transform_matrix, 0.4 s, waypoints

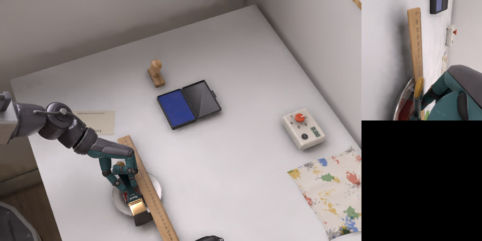R 582 -147 39, -1 -77 -64, 100 3 -5, 0, tips 15 37 122, 16 64 122, 6 32 75, -8 29 69, -17 30 59. Camera 461 -632 1103, 25 48 -84, 91 -41 4
matrix: -0.058 0.998 -0.009 0.582 0.641 0.031 -0.767 -0.147 -0.765 -0.050 -0.642 0.039; gripper: 0.000; thumb: 0.015 0.037 0.122; index: 0.016 0.064 0.122; middle: 0.006 0.032 0.075; ring: -0.008 0.029 0.069; little: -0.017 0.030 0.059

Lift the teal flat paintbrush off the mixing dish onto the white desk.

matrix: -0.235 0.962 0.139 0.606 0.689 0.266 -0.675 -0.156 -0.686 -0.063 -0.725 0.065; thumb: 0.015 0.045 0.119; index: 0.017 0.055 0.120; middle: 0.006 0.032 0.073; ring: -0.008 0.029 0.066; little: -0.016 0.031 0.059
